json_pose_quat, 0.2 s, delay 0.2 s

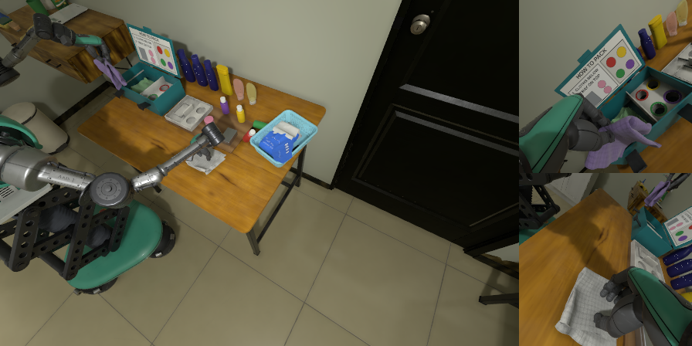R 460 -500 744, 1 0 -100, 19 98 0, 28, tips 15 26 124, 21 68 125, 4 68 126, -12 69 122, -28 70 109. L 595 54 936, 3 0 -100, -97 25 -3, 0, tips 15 -39 126, 21 -53 126, 2 -50 125, -13 -47 122, -28 -49 110. Base. Camera 98 -1014 1528, 42 30 -86, 47 -88 -7
{"right": {"position": [0.460, -0.500, 0.744], "rotation": [0.005, 0.096, 0.995, 0.001], "gripper": 0.028, "thumb": [0.015, 0.026, 0.124], "index": [0.021, 0.068, 0.125], "middle": [0.004, 0.068, 0.126], "ring": [-0.012, 0.069, 0.122], "little": [-0.028, 0.070, 0.109]}, "left": {"position": [0.595, 0.054, 0.936], "rotation": [0.013, -0.611, 0.791, -0.010], "gripper": 0.000, "thumb": [0.015, -0.039, 0.126], "index": [0.021, -0.053, 0.126], "middle": [0.002, -0.050, 0.125], "ring": [-0.013, -0.047, 0.122], "little": [-0.028, -0.049, 0.110]}, "base": [0.000, 0.000, 0.000]}

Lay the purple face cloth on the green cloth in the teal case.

{"right": {"middle": [0.004, 0.068, 0.125]}, "left": {"position": [0.622, 0.048, 0.917], "rotation": [0.005, -0.674, 0.738, 0.003], "thumb": [0.020, -0.079, 0.105], "index": [0.019, -0.029, 0.115], "middle": [0.005, -0.040, 0.120]}}
